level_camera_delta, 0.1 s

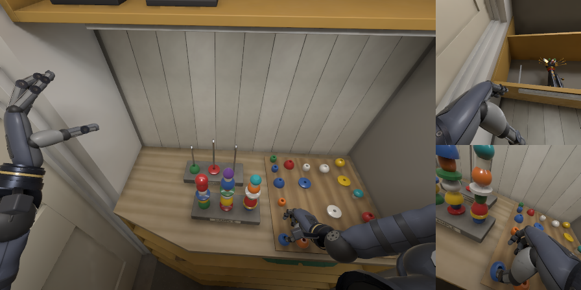R 243 707 258, -29 96 3, 9 0 100, 39, tips 15 9 124, 15 84 125, 6 43 74, -10 40 66, -21 40 59. L -293 233 327, 49 3 87, 48 82 -30, 96, tips 15 12 123, 21 -106 124, 4 -106 125, -13 -107 122, -28 -104 102. Camera 787, 0 73 68, 100 0 0

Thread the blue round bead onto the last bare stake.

R500511481500500500499t499500500i500500500m500500499r500500500l500500500 L500500500500500500500
